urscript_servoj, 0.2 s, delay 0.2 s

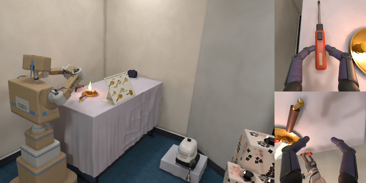R joints 122 -4 -96 82 -68 14 36, 435 51 1013, 28 28 -92, -82 57 -8, 61, tips 0 -39 146, 0 39 147. L joints 103 15 -104 48 -54 -8 -145, 700 240 958, 66 1 -75, 1 -100 0, 23, tips 0 20 145, 0 -19 146. Torso joints 430. Base. Camera -935 -1582 1765, 81 49 -33, 53 -84 6
servoj([2.1346, -0.0722, -1.6703, 1.4297, -1.1904, 0.2416, 0.6350]) # right
rq_move(131) # right
set_thumb([0.000, -0.039, 0.146]) # right
set_index([0.000, 0.039, 0.147]) # right
servoj([1.8058, 0.2547, -1.8236, 0.8373, -0.9457, -0.1446, -2.5309]) # left
rq_move(208) # left
set_thumb([0.000, 0.020, 0.145]) # left
set_index([0.000, -0.019, 0.146]) # left
set_torso([0.430])
set_base([0.000, 0.000, 0.0000])

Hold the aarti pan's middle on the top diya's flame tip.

servoj([2.2708, -0.1887, -1.8176, 1.4064, -1.1506, 0.3354, -0.0076]) # right
rq_move(130) # right
servoj([1.7550, 0.2687, -1.8368, 0.8660, -0.8888, -0.1839, -2.5230]) # left
rq_move(238) # left
set_thumb([0.000, -0.008, 0.131]) # left
set_index([0.000, 0.018, 0.125]) # left
set_base([0.000, 0.000, -0.0002])
